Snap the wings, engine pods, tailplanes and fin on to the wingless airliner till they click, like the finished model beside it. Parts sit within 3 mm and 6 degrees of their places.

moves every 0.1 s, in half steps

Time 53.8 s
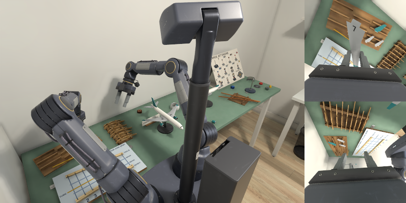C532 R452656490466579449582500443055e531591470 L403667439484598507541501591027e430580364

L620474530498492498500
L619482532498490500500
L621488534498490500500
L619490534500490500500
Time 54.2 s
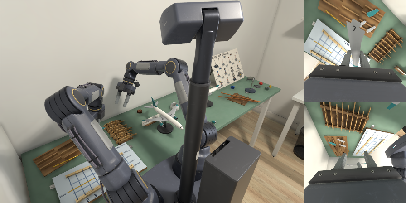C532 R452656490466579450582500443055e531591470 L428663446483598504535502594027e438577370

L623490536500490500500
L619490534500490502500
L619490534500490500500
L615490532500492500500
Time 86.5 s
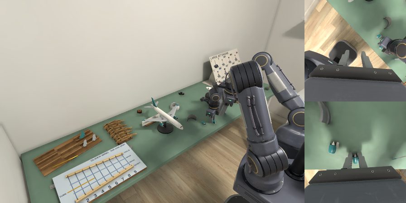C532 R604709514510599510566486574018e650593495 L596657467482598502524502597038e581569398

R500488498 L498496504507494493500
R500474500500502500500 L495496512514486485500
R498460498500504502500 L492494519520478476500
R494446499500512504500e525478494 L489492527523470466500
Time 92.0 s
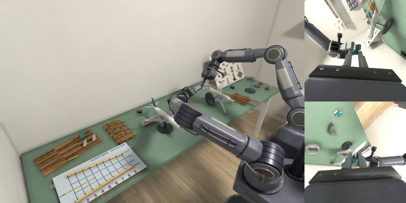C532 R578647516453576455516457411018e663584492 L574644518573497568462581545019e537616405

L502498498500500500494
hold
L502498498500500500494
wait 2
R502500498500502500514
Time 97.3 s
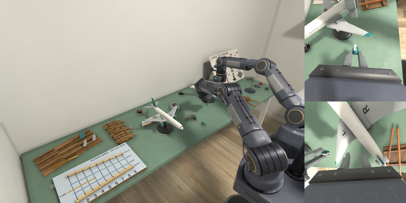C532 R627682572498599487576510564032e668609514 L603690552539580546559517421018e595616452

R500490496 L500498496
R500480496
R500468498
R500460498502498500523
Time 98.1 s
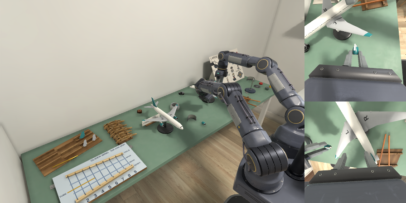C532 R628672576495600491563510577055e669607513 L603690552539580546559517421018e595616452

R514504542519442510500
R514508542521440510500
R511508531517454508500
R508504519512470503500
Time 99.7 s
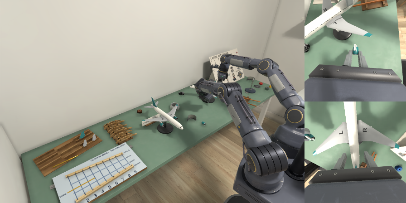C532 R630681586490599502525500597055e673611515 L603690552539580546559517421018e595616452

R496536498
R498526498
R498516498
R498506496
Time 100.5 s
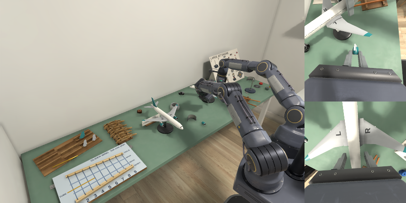C532 R629688586490599502524500597055e672614516 L603690552539580546559517421018e595616452

R500498496500500500460
R500496496
R500496496500500500460
R500498498500500500469
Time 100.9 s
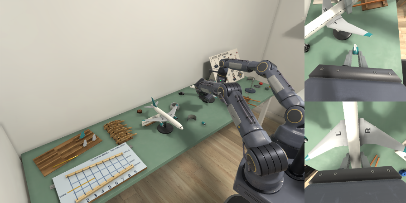C532 R629688586490599502524500597031e672614516 L603690552539580546559517421018e595616452

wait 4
R498496496
R498494496502496500500
R496492496500486500500
R493490491500476500500
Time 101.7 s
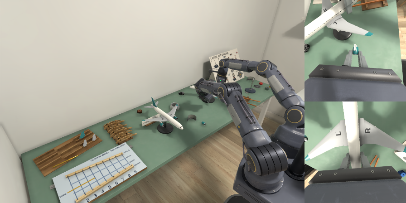C532 R629688586490599502520500598031e672614517 L603690552539580546559517421018e595616452

R489488489500466500500
R487488489502458502500
R485492488502454502500
R483492488500452502500
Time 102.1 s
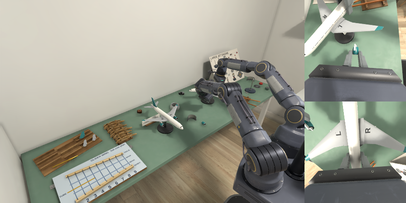C532 R627687584491600499491500600031e671615517 L603690552539580546559517421018e595616452

R479490488500452504500
R477492488500454504500
R477494486500454504500
R479496486500458504500
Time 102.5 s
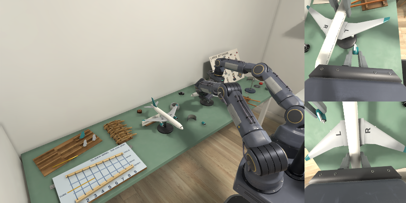C532 R622687582492600495457501590031e667619517 L603690552539580546559517421018e595616452

R485498488500468504500
R491500491500480504500
R495498493
R498498496498498502500
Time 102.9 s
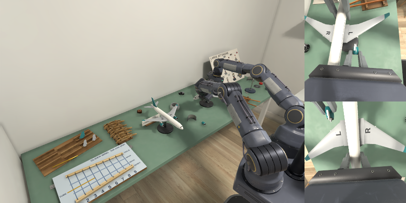C532 R620688581491599494442500581031e666620517 L603690552539580546559517421018e595616452

hold
hold
R499494494
hold
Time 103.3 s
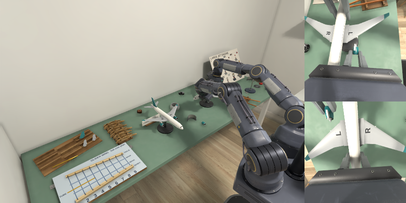C532 R620688581492599494442500581031e665621517 L603690552539580546559517421018e595616452

R501494494500498502500
hold
hold
hold
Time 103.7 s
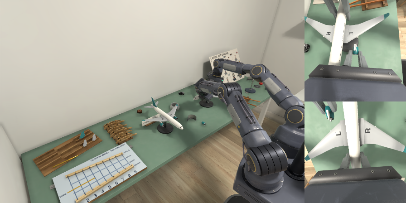C532 R620688581492599494441500581031e665620517 L603690552539580546559517421018e595616452

R500496496498500502500
R500500496500500500524
hold
hold
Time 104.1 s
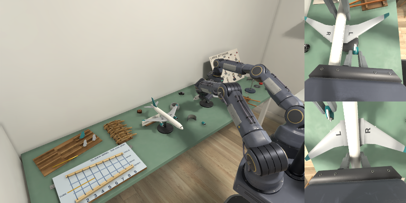C532 R620688581492599494441500581031e665621517 L603689552539580546559517421018e595616452

hold
R500500496
hold
R500498496
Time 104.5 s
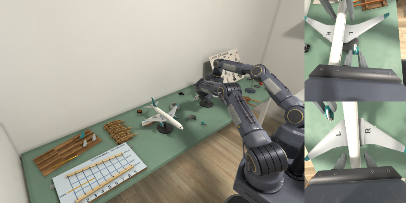C532 R620688581492599494441500581055e665621517 L603690552539580546559517421018e595616452

R500490496 L500498496500500498500
R502480496 L502498496498500496500
R502464498
R504454498500504500477 L502496496498500498500
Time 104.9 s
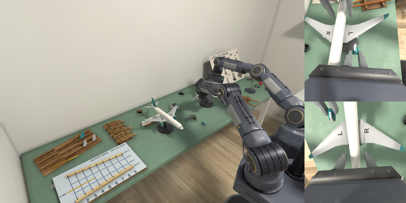C532 R620683581492599494441500581055e665620517 L603690552540579545559515421018e595616452

R509452495500514496500 L502496496498500498500
R513456489501526492500
R518474482503542486500
R520490476506560482500e516458485
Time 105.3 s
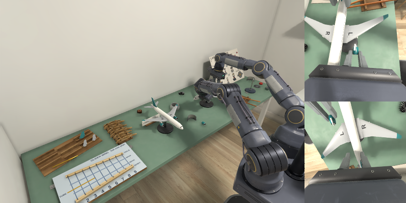C532 R623676579498600496463502593032e666614515 L603690552541580545559514421018e595617452

R523504472508574481500e516460483
R523512472510580483500
R519514474505580490500
R515514475498580498500
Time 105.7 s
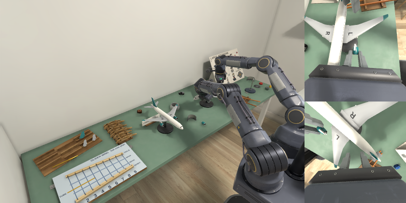C532 R627679574506600499519499598032e668605512 L603690552541580545559514421018e594617452

R506514480489578507500
R499512486481574514500
R497510490476566516500
R495508491479554514500
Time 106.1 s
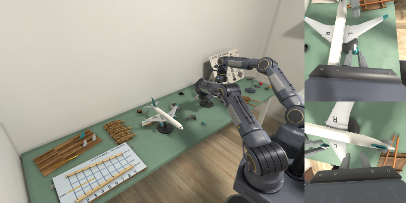C532 R628682572493599485564516575032e671608514 L603690552541580545559514421018e595617452

R495504493483538510500
R497502494487524507500
R500502496494512503500
R500498496
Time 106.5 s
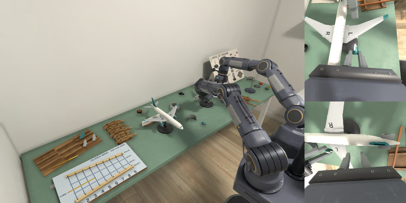C532 R627683571486597479575524562032e672612516 L603690552541580545559514421018e594617452

hold
hold
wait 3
R498508496 L502500498500500504500
R496518496 L506502501497500508500
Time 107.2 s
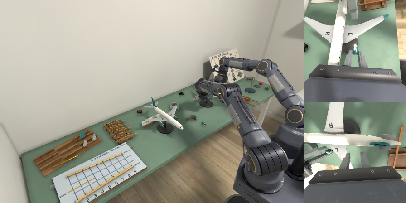C532 R627684571486597479574524562032e672612516 L604690552540580544559515420018e595617453

R496526496 L510506503495502512500
R497528494 L510506503493502513500
R495520493 L510504501495502510500
R495510493 L508500501
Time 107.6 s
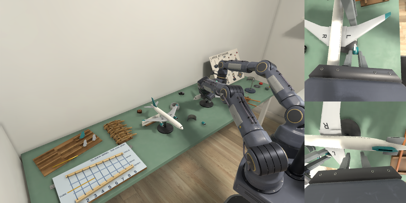C532 R626689571486597479574524562032e672614516 L606691553534585540556516419018e599620454

R495502493 L504500500
R495500493 L502498500
hold
L500498496
R500496496
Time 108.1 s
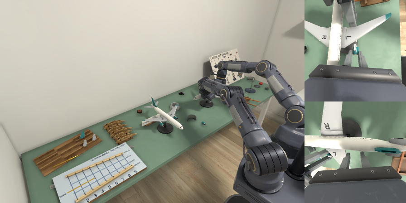C532 R625690570486597479574524562031e671614516 L606691554534585540556516419018e600621455

hold
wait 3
L502496498500498502500
L502496498500498504500
L504496498500498504500
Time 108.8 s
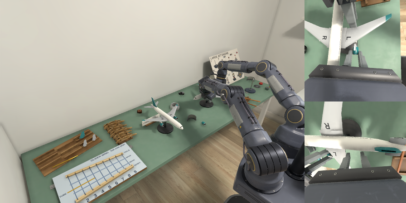C532 R625690570486597479574524562031e671613516 L607691554533585540557516419018e601621455

L502498498500500504500
L502498496
hold
hold
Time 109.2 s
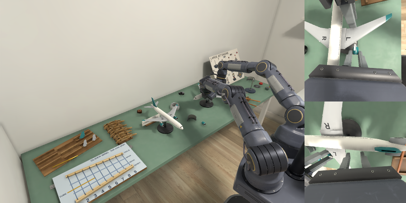C532 R625690570486597479574524562031e671613516 L607691554531586540557517419018e602621455

hold
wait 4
L498498496502498498500
L496498496504498496500
L496498496505500494500
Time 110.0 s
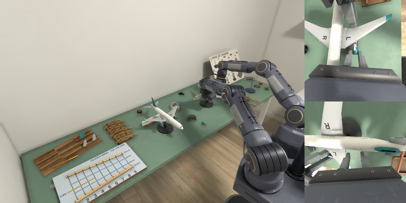C532 R625690570486597479574524562031e671613516 L607691554532585542558518420018e601620454

hold
L500498498
L504498498
hold
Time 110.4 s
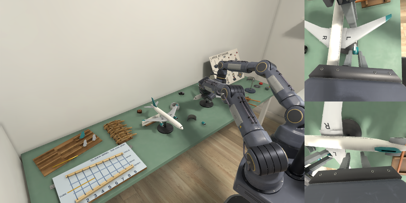C532 R625690570486597479574524562031e671613516 L607691554533584542558517420018e600620454

hold
L500498498
hold
hold
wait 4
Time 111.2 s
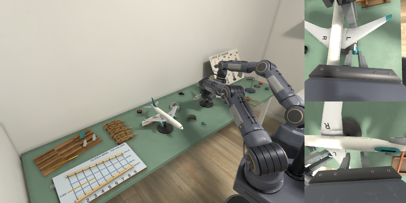C532 R625690570486597479574524562031e671613516 L607691554533584542558517420018e600620454

L502498496500500498500
L504498496
L504498498
L504496500
